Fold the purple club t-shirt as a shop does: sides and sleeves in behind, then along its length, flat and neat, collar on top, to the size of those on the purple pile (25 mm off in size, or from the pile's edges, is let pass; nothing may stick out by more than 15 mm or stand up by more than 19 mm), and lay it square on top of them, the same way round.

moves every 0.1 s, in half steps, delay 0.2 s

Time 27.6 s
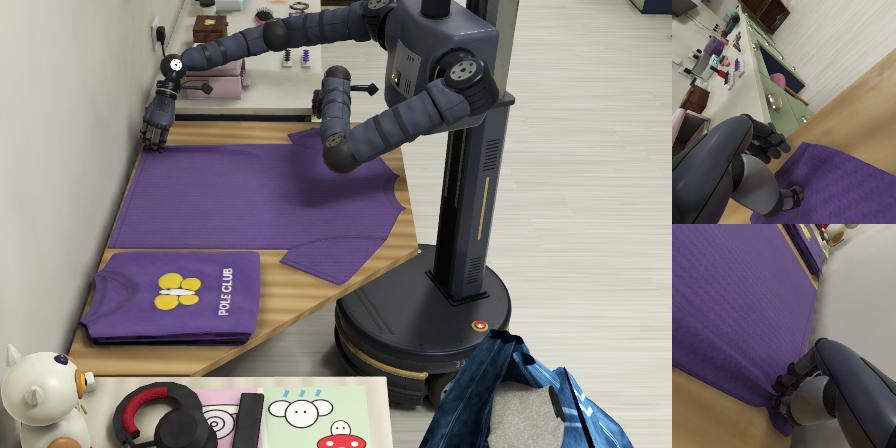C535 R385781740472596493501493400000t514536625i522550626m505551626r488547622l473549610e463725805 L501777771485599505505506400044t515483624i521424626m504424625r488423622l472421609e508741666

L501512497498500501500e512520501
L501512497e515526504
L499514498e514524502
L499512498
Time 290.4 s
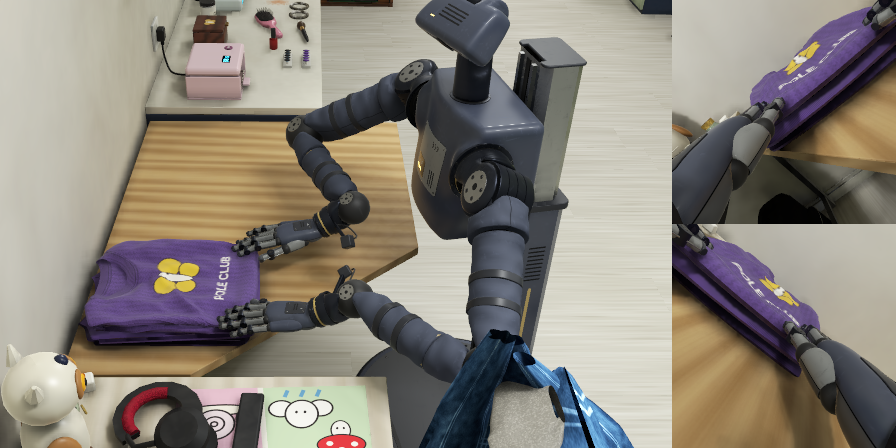C535 R473784612463593495408462487028t555604574i527642598m504652603r482643601l460623585e486744694 L472783554462593504592538490029t555396575i527357598m504348603r482353595l460377585e567741489

R500472500m500501498e489484496 L498472501m500499498
R497472499 L496470502
R496474500 L496474502
R495476498m500499500 L495476503
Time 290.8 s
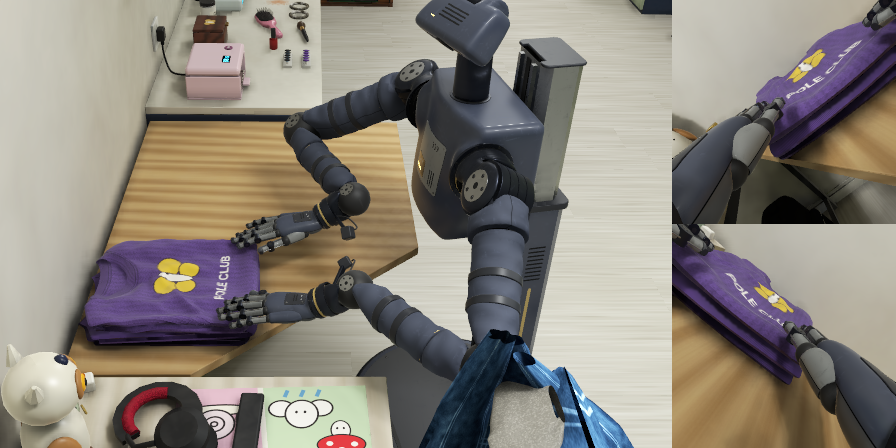C535 R473778612463593495408462487028t555604574i527643597m504651605r483642601l460623585e484741694 L471778554462593504592538490030t555396575i527356597m504347602r482353595l461377585e566738488

R495480498m500503496 L493478503
R495484498 L493484503
R495488498 L494490501
L496494502
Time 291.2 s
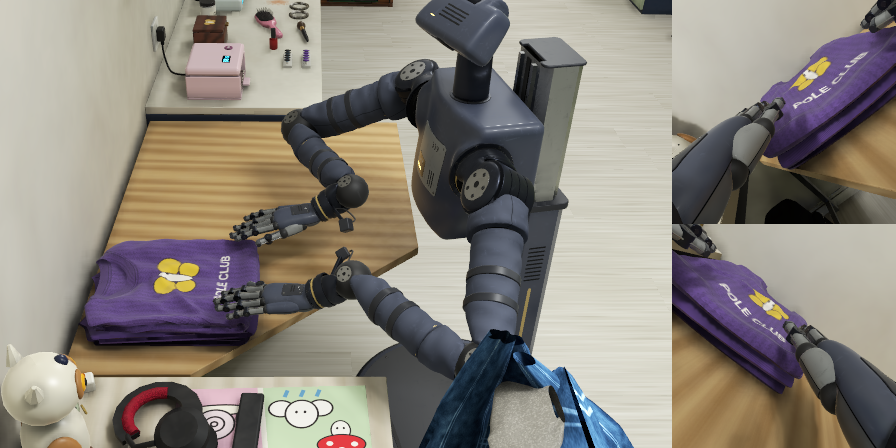C535 R471773612463593495408463487027t555604574i527643597m504650607r483642601l460623585e483739693 L470773554462593504592538490030t555396575i527356597m504347602r482353595l460377585e564737488

hold
hold
hold
R496494502 L497494499
R492486502501500497500 L492488497499500498500
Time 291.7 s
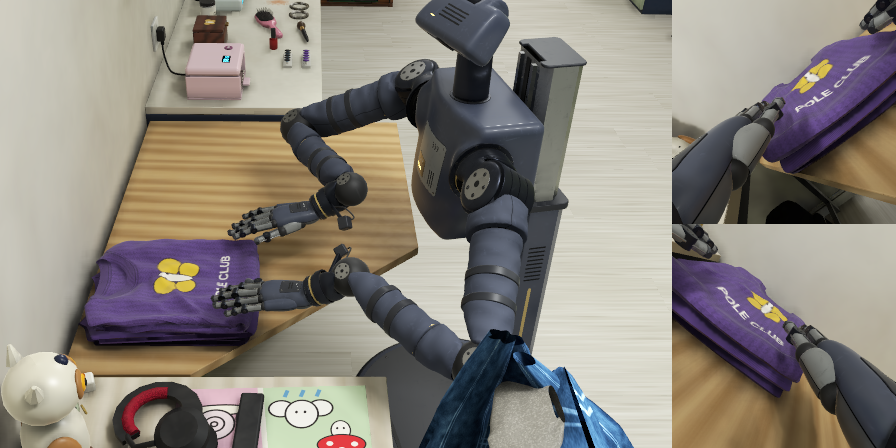C535 R471772612463593495408462487028t555604574i527643597m504650606r483642601l460623585e483739693 L469772554462593504592538490030t555396575i527356597m504347602r482353595l460377585e563737488

R486480502 L489480496498500496500
R483476501500500496500 L487476495500500496500e482482495
R479470503500500496500m500499500 L482470495500500496500
R478466504502498495500m500503496e489470510 L480468494498500496500
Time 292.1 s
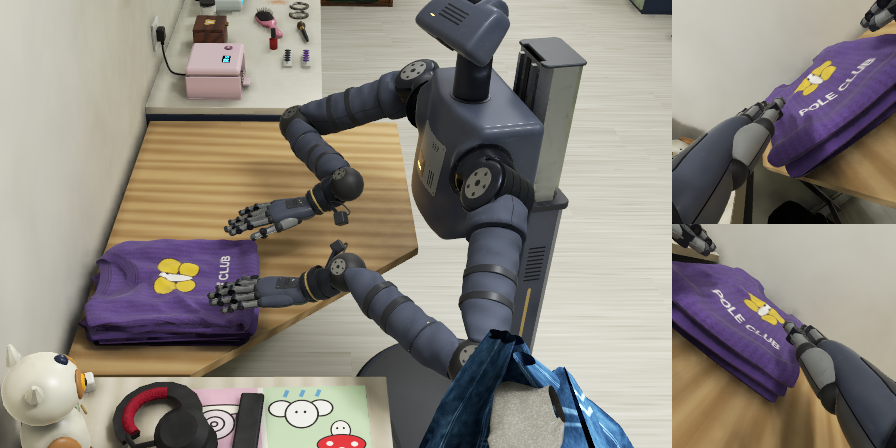C535 R468769612465594495407465487028t555604574i527643597m504650606r483642601l460623585e482737694 L467768554464593504593536490030t555396575i527356597m504347602r482353595l460377585e560735488

R474462506502498495500e490468511 L478464495497500495500
R471460505502500495500e491470509 L477460493499500494500
R471458505502500495500e491470509 L475456494499500494500
R469456504502498495500e493470508 L475456494497500495500
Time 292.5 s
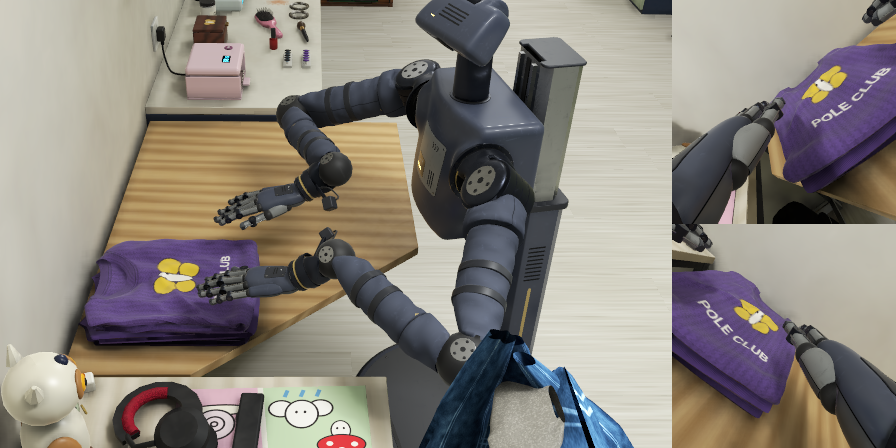C535 R463761613469595496406469485027t555604574i527643597m504650607r483642601l460623585e480730696 L463761552468595503594532490030t555396575i527356597m504347602r482353595l460377585e555732488

R469456504502498495500e493472510 L474456492497498495500
R469456505502500495500e493470508 L474456492499498494500
R471458505502500495500e493470503 L474458492499500494500
R471460505502498495500e494470507 L475458494497500495500
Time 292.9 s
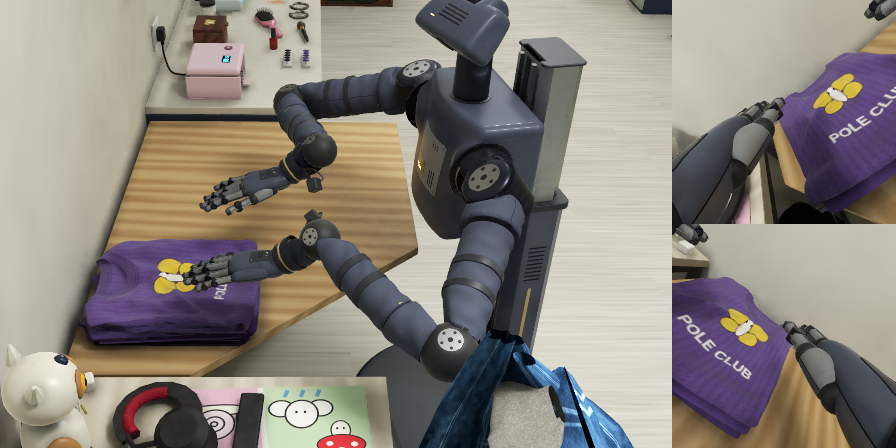C535 R456751614473596498405473484028t555604574i527643597m504650606r483642601l460623585e478724698 L457751551473596502596527490030t555396575i527356597m504347602r482353595l460377585e548728489

R473462504502498495500 L477462493497500495500
R476466505500500496500 L480466494498500496500
R478470504500500496500 L482470495498500496500
R481472502501500497500 L485474496498500496500
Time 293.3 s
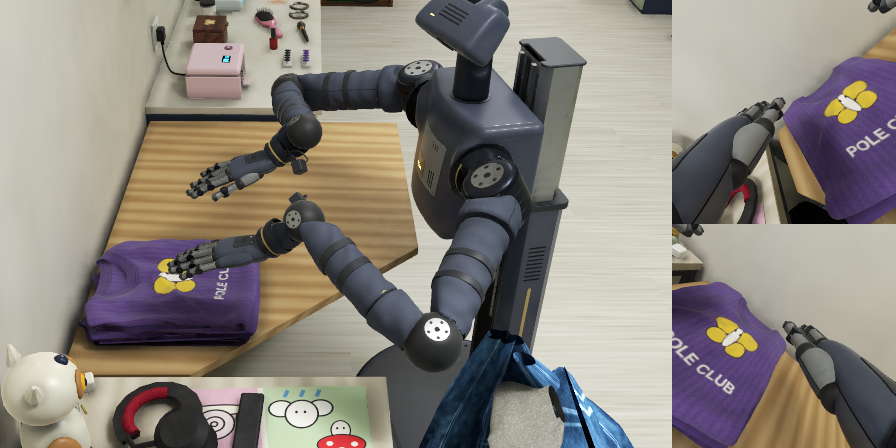C535 R451743615477597499404477483028t555604574i527643597m504650606r483642601l460623585e477718699 L452743549477597500597523489030t555396575i527356597m504347602r482353595l460377585e541724490

R486478502501500497500 L487478495
R489484501 L490484498501500497500
R494492501 L495490498
hold
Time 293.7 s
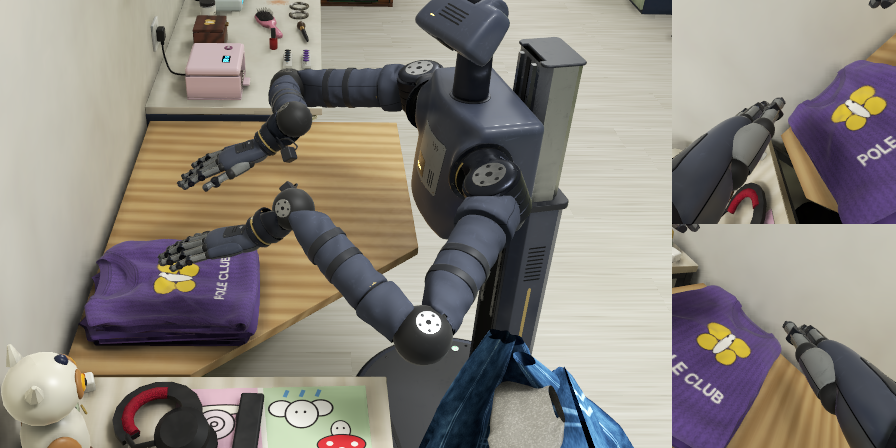C535 R447739616479598499404480483028t555604574i527643597m504650606r483642601l460623585e476715699 L450739548479598500597521489030t555396575i527356597m504347602r482353595l460377585e538722491

hold
hold
R494508496500498500500 L500508504
R485516492 L498518510499502503500
R482522489499498503500 L498524514501504502500
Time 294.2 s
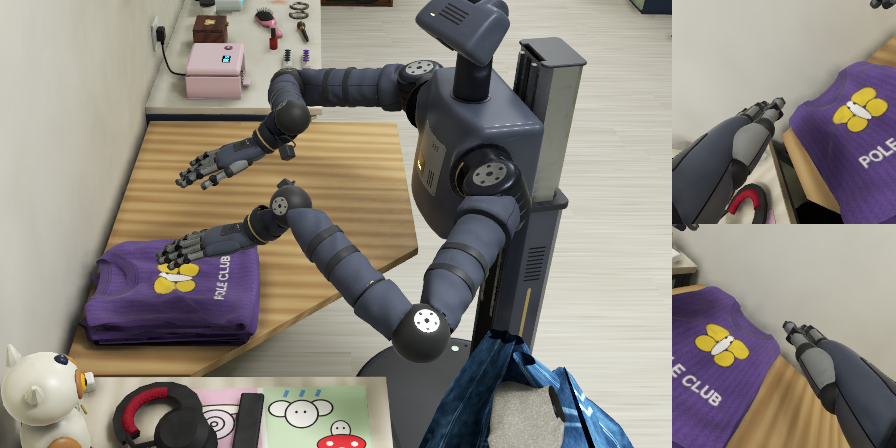C535 R447738615479598499404479483028t555604574i527643597m504650606r483642601l460623585e476716699 L449738548479598500597521489030t555396575i527356597m504347602r482353595l460377585e538722491

R481524487499496503500 L498528514501506502500
R479528488499496503500 L496530515502506504500
R476530487497496504500 L496532515502506504500
R476534487497494504500 L496536515502506504500
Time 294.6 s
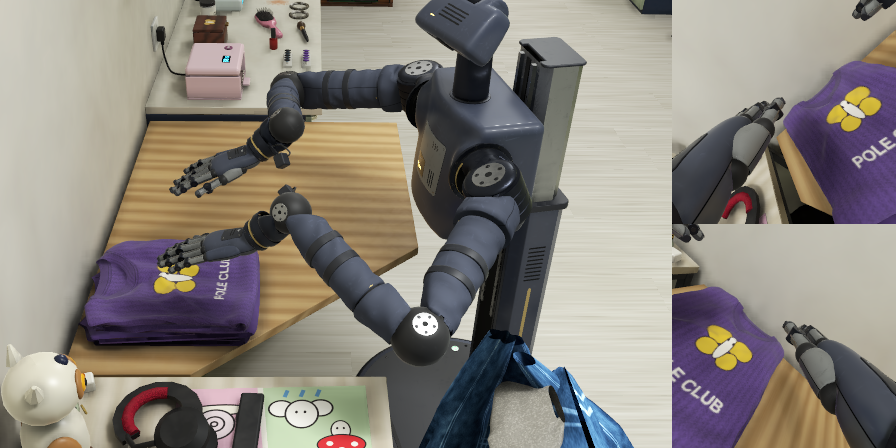C535 R443743613478598498404478480028t555604574i527643597m504650606r483642601l460623585e477718698 L449744551478597501597522486030t555396575i527356597m504347602r482353595l460377585e538725492

R477536489497494504500 L498540514502506504500
R479538488497494504500 L497540512502506504500
R480540490497494504500e505514502 L497540512502508504500
R482542491498494505500e505514502 L498542510502508504500
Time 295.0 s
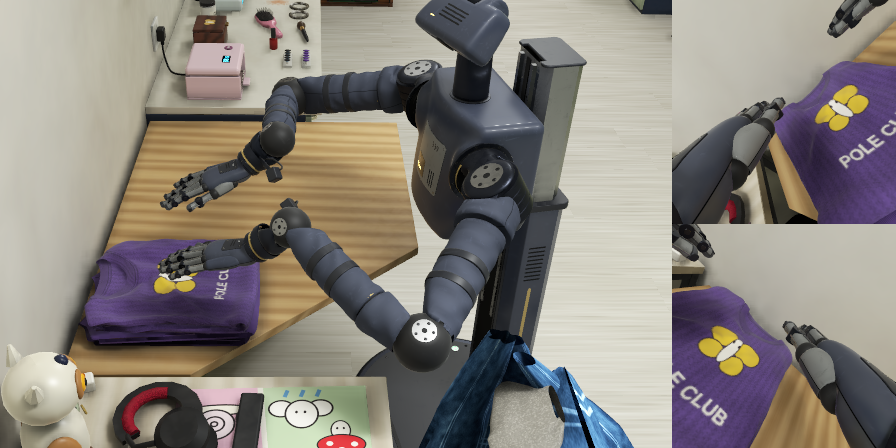C535 R437751610476597496406476477028t555604574i527643597m504650606r483642601l460623585e478723698 L448752554475597503595525482030t555396575i527356597m504347602r482353595l461377585e540730493

R483544492498494505500e506516504 L498544510502506504500
R486544493497494504500 L499544507502506504500
R489540494497496504500 L498542505502508504500
R492542497497496504500 L499542503502508504500
